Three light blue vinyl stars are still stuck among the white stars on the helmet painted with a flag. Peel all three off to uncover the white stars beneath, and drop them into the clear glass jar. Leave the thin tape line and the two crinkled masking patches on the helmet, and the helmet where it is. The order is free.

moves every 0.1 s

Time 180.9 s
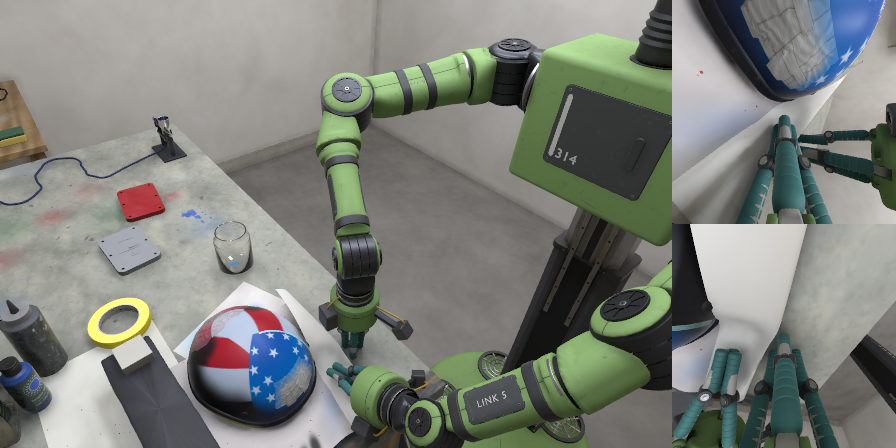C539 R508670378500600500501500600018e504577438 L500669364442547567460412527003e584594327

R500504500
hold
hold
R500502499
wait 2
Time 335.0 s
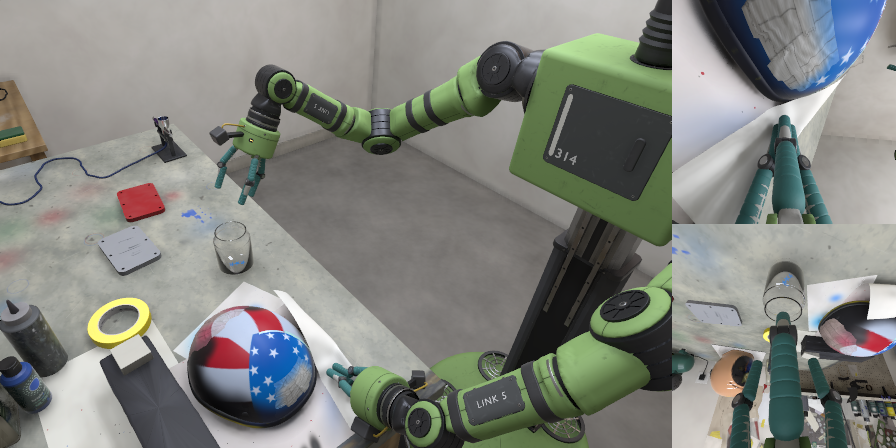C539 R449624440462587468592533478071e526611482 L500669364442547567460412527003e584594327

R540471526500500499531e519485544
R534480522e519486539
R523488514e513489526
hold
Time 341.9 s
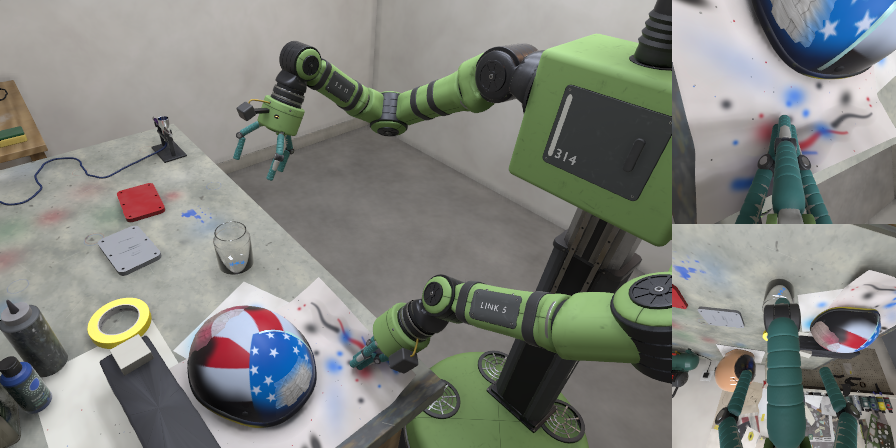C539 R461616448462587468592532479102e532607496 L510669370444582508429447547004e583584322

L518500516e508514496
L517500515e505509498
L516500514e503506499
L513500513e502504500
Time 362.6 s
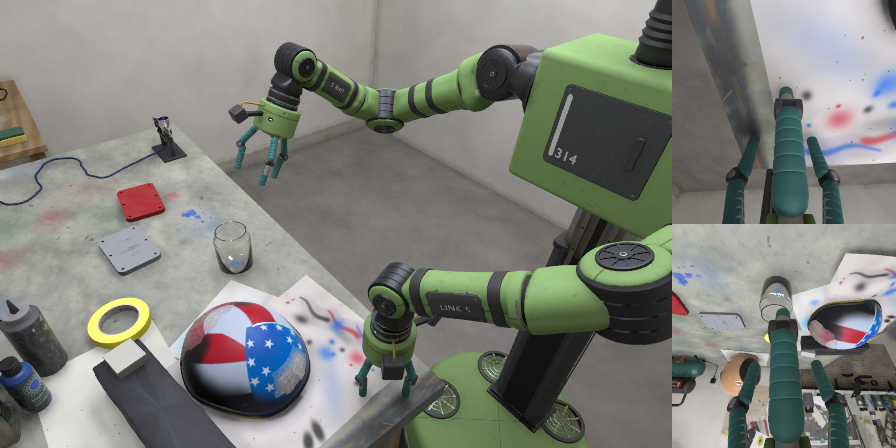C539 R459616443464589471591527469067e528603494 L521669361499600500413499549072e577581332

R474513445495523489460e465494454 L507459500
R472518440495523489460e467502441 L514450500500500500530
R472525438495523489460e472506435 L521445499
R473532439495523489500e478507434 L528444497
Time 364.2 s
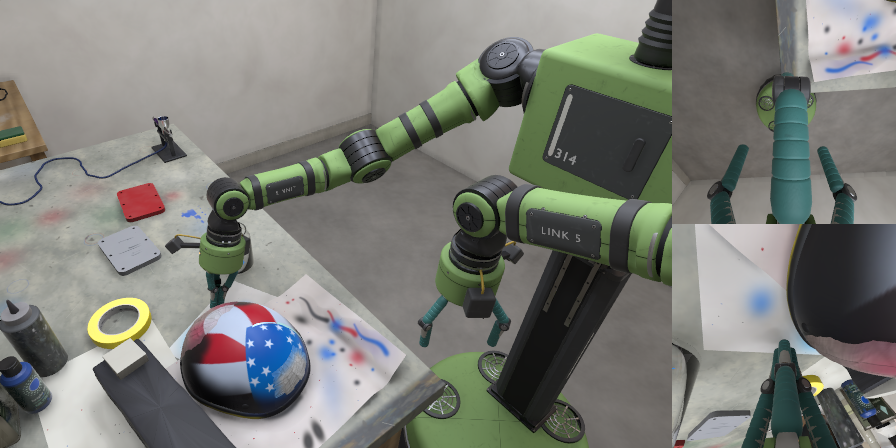C539 R439665402480595477546489412002e514606444 L544631359499600499413499549102e591552312

R508505494
R509502493
R509501494
R508501494
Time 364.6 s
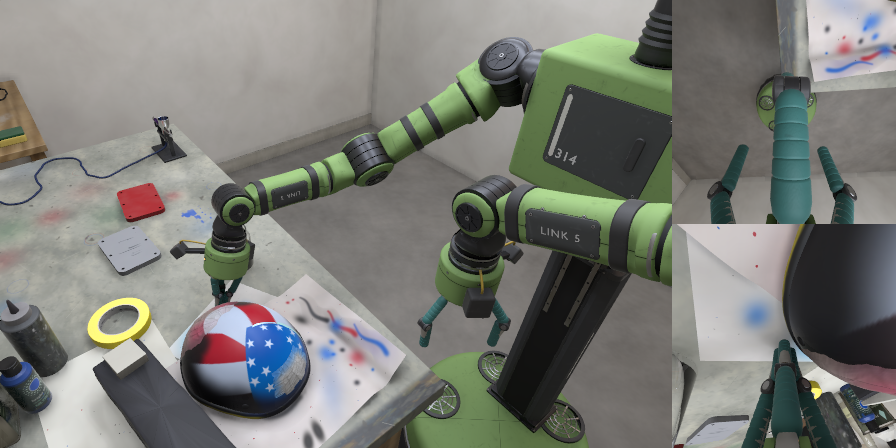C539 R442667400479595477546489412002e516608445 L544631359499600499413500549102e591552312

R507500494
R507500495
R505500496
hold
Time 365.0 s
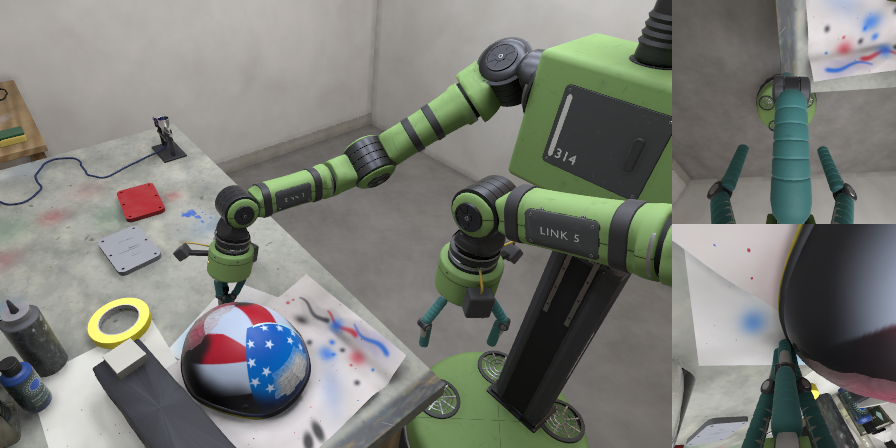C539 R443667399479595477546489412002e517610446 L544631359499600499413500549102e591552312

hold
hold
hold
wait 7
R502500497
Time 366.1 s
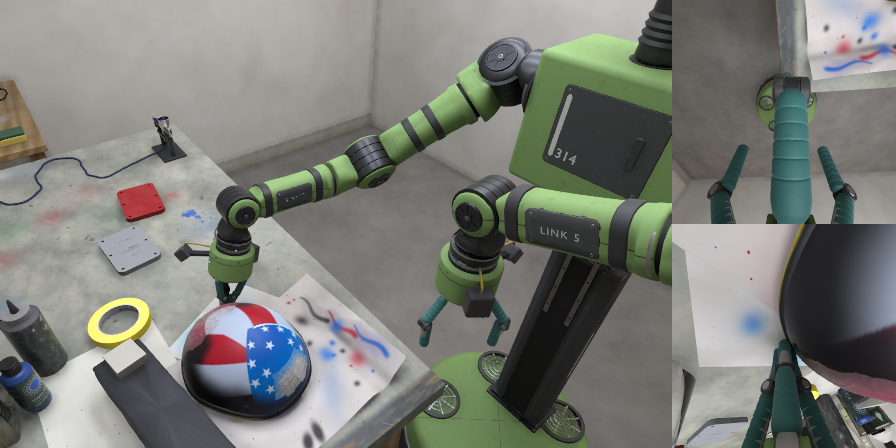C539 R444667399479595478546489412002e517610446 L544631359499600499413500549102e591552312

R504500496
R506500495
R508500495
R509500494
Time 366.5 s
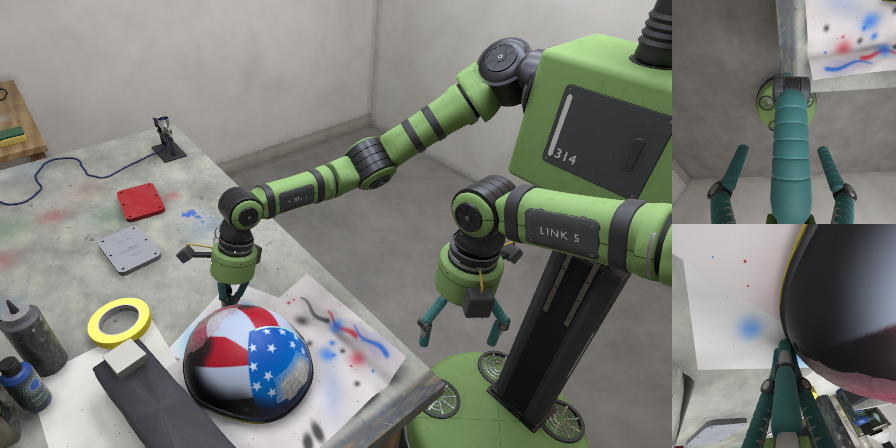C539 R445667398479595477546489412002e517611446 L544631359499600499413500549102e591552312

R508500495
R506500496
hold
hold
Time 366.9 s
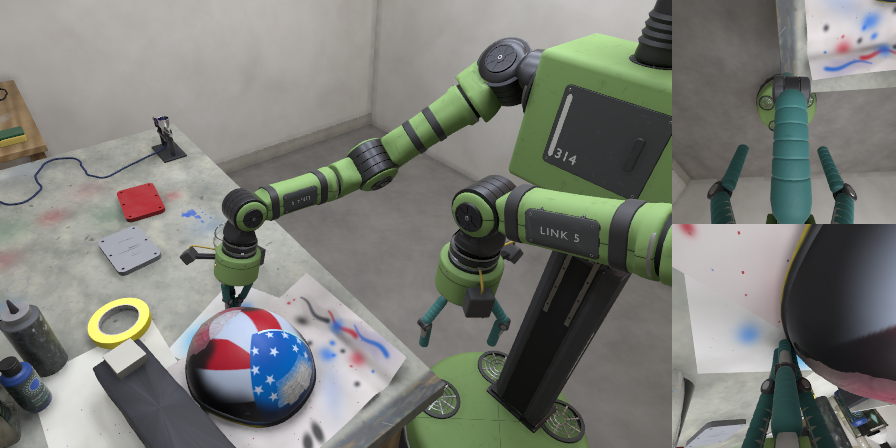C539 R447667397479595477546489412002e518612447 L544631359499600499413500549102e591552312

hold
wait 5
R497499502
R494496504
R493486506
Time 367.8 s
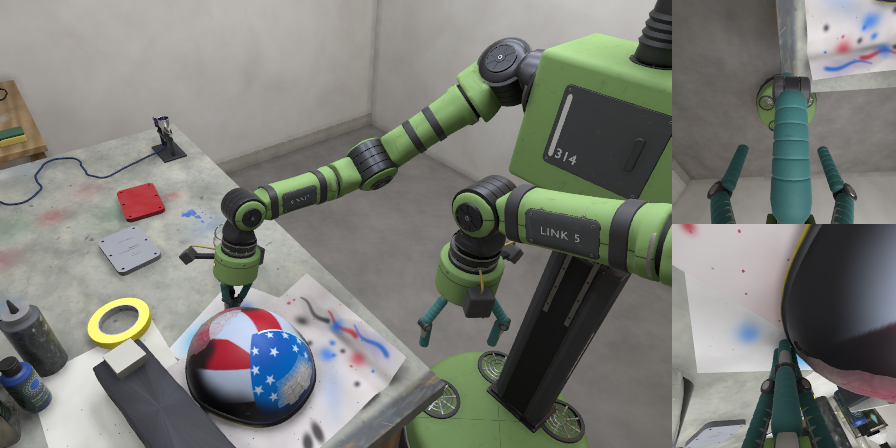C539 R447667397480595477546489412002e518612447 L544631359499600499413500549102e591552312

R494475506
R497460507
R500448508
R503438511
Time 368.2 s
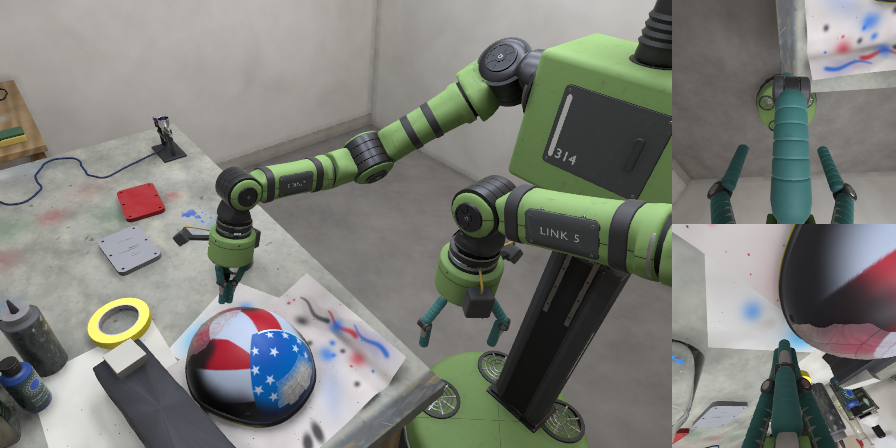C539 R446655399479595477546489412002e516610449 L544631359499600500413500549102e591552312

R507434514500500499540
R512432519500500499540
R516433523500500499540
R522437528500500499540e493482536
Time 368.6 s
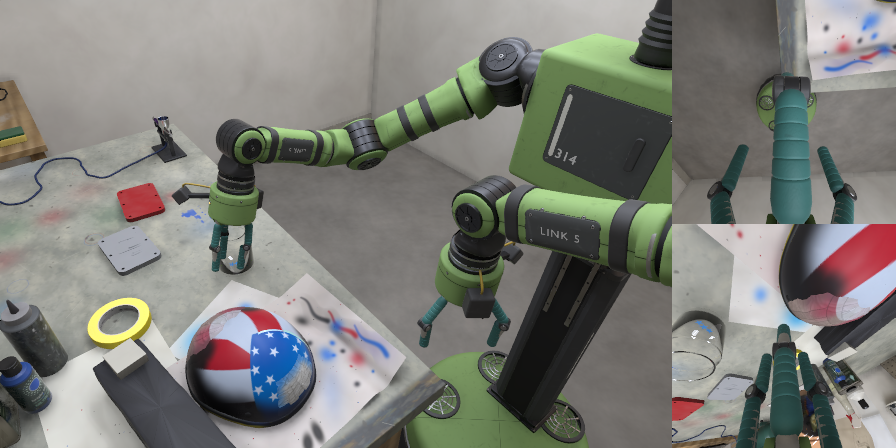C539 R449635404479595477546489412049e513605456 L544631359499600500413500549102e591552312

R527441532500500500540e494476547
R533447537500500500540e497470559
R538453540500499499533e502465566
R541463540e507463566
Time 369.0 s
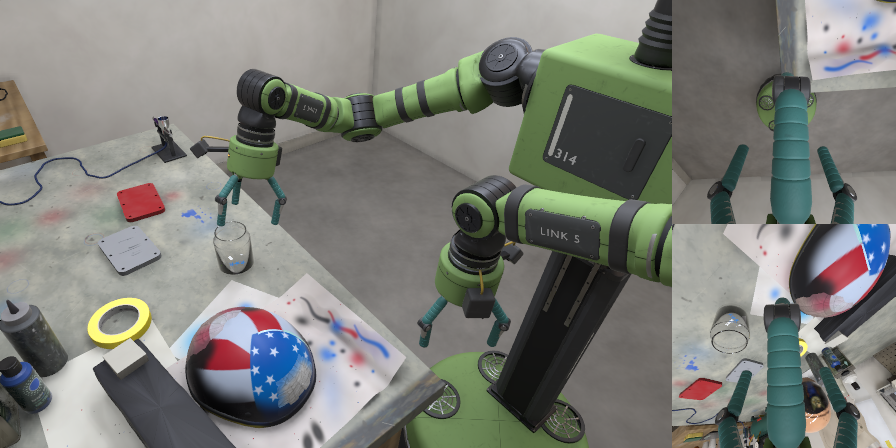C539 R457620413478595477546489412102e512598472 L544631359499600500413500549102e591552312

R540471538e512465561
R536480532
R528486525
R519492516
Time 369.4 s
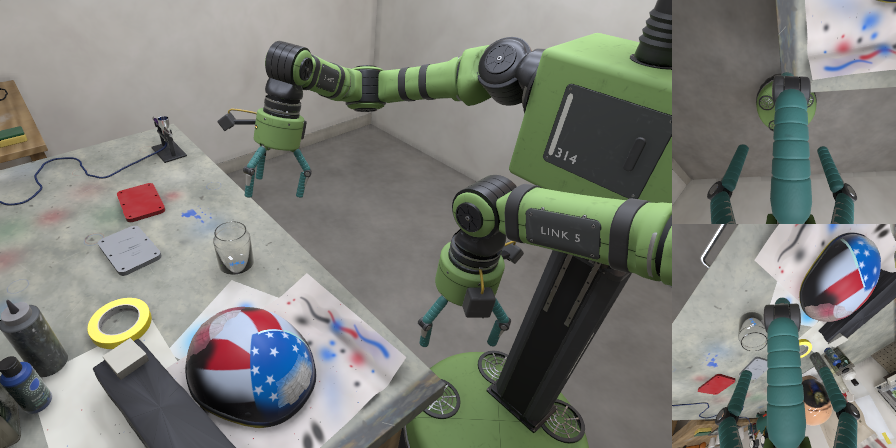C539 R469612425479595477546489412101e516589488 L544631359499600500413500549102e591552312

hold
hold
hold
hold
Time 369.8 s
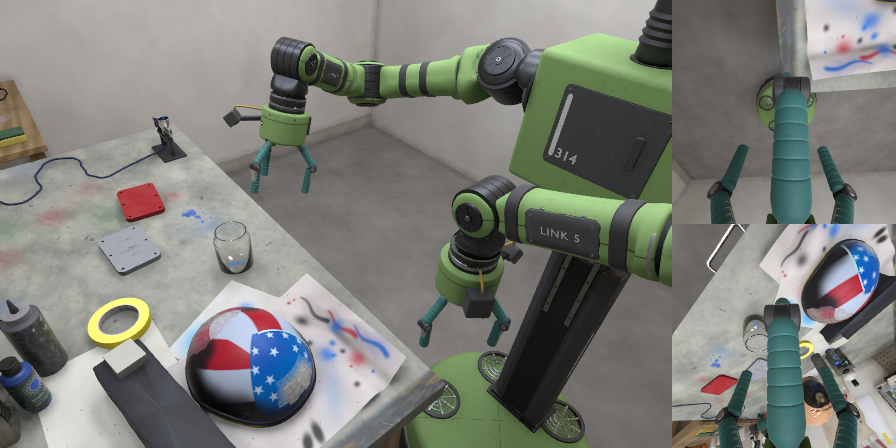C539 R471611426480595477546488412101e518587491 L544631359499600500413500549102e591552312

hold
hold
hold
hold
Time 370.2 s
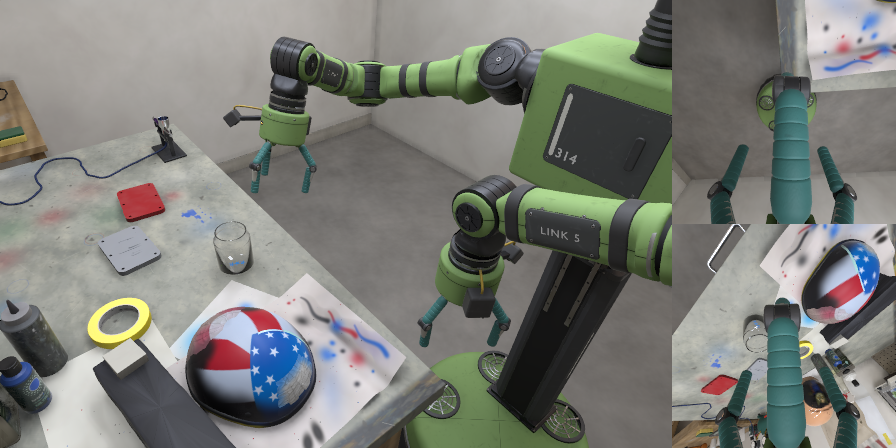C539 R471611426480595477546488412101e518587491 L544631359499600499413500549102e591552312

hold
hold
hold
hold
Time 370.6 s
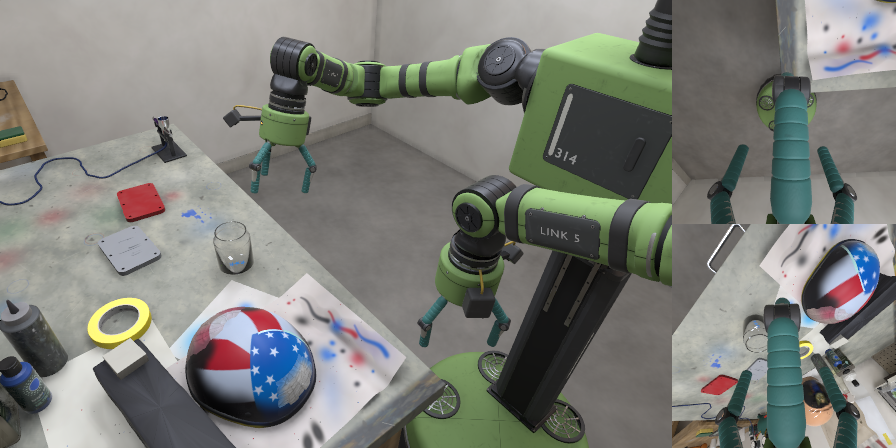C539 R471611426480595477546488412101e518587491 L544631359499600499413500549102e591552312

done
